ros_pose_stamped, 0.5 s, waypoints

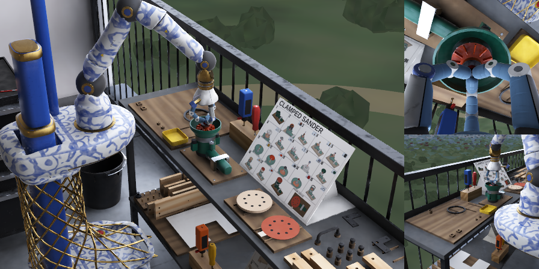R 413 -247 153, 0 0 -100, 0 100 0, 4, tips 0 -10 130, 9 5 130, -8 5 130. Base. Camera -596 -2048 1298, 42 76 -50, 88 -48 0
pose: {position: {x: 0.4131, y: -0.2466, z: 0.1531}, orientation: {x: 0.001, y: 1.000, z: 0.000, w: 0.000}}
gripper: {position: 0.0041}
thumb: {thumb_x: 0.0000, thumb_y: -0.0097, thumb_z: 0.1303}
index: {index_x: 0.0090, index_y: 0.0050, index_z: 0.1303}
middle: {middle_x: -0.0085, middle_y: 0.0055, middle_z: 0.1304}
base: {forward: 0.0000, left: 0.0000, turn_left: 0.000}

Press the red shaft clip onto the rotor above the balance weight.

pose: {position: {x: 0.4124, y: -0.2461, z: 0.1707}, orientation: {x: 0.001, y: 1.000, z: 0.002, w: -0.004}}
gripper: {position: 0.0004}
thumb: {thumb_x: 0.0000, thumb_y: -0.0082, thumb_z: 0.1309}
index: {index_x: 0.0065, index_y: 0.0040, index_z: 0.1299}
middle: {middle_x: -0.0060, middle_y: 0.0035, middle_z: 0.1299}
base: {forward: -0.0001, left: 0.0002, turn_left: 0.000}
